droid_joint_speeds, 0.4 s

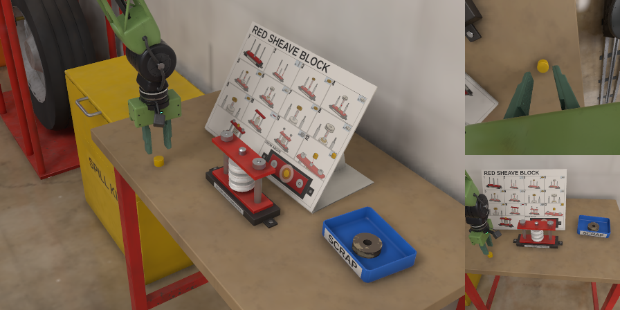R joints -9 43 115 1 22 91, 775 116 43, 0 0 -100, -99 -13 -1, 37. Torso joints 687. Base. Camera 521 -1070 857, 29 77 -57, 94 -34 1

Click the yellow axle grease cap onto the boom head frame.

[0.00, 0.01, 0.00, 0.00, -0.01, 0.00, 0.64, 0.000, 0.000, 0.000, 0.000]
